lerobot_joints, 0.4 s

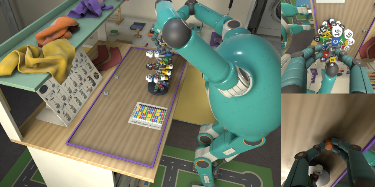R joints 104 66 -89 121 87 -73 -129, 419 -163 26, 0 0 -100, -89 -45 0, 12, tips 0 -15 145, 12 15 146, -12 15 146. L joints 154 54 -100 105 -44 70 69, 399 -7 304, 0 -22 -97, 100 -5 1, 31, tips 0 26 147, 12 -23 146, -12 -22 146. Torso joints 418. Base. Camera 185 1050 930, 23 -72 -66, -95 -30 0
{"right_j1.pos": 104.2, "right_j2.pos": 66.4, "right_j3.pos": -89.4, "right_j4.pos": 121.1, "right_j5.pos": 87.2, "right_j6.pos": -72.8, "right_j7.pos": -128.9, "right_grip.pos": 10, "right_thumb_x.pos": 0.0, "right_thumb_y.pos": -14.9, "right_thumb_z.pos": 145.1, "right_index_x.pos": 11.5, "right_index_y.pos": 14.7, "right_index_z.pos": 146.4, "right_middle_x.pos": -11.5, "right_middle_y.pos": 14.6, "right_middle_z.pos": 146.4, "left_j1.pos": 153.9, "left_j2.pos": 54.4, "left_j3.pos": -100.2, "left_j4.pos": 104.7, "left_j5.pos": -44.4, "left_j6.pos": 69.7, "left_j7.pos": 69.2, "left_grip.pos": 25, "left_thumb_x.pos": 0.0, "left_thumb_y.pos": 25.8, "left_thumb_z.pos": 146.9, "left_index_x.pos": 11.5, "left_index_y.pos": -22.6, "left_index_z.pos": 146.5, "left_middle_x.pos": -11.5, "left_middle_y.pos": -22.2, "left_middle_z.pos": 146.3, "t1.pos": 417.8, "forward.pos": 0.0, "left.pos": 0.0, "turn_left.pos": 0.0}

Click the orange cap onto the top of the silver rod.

{"right_j1.pos": 104.1, "right_j2.pos": 66.5, "right_j3.pos": -89.4, "right_j4.pos": 121.0, "right_j5.pos": 87.2, "right_j6.pos": -72.7, "right_j7.pos": -129.2, "right_grip.pos": 0, "right_thumb_x.pos": 0.0, "right_thumb_y.pos": 2.1, "right_thumb_z.pos": 137.1, "right_index_x.pos": 11.5, "right_index_y.pos": 1.7, "right_index_z.pos": 141.4, "right_middle_x.pos": -11.5, "right_middle_y.pos": 2.5, "right_middle_z.pos": 141.4, "left_j1.pos": 152.2, "left_j2.pos": 53.7, "left_j3.pos": -100.9, "left_j4.pos": 106.4, "left_j5.pos": -46.0, "left_j6.pos": 67.1, "left_j7.pos": 70.1, "left_grip.pos": 23, "left_thumb_x.pos": 0.0, "left_thumb_y.pos": 23.8, "left_thumb_z.pos": 145.9, "left_index_x.pos": 11.5, "left_index_y.pos": -22.7, "left_index_z.pos": 146.4, "left_middle_x.pos": -11.5, "left_middle_y.pos": -21.6, "left_middle_z.pos": 146.2, "t1.pos": 417.9, "forward.pos": -0.1, "left.pos": 0.1, "turn_left.pos": 0.0}
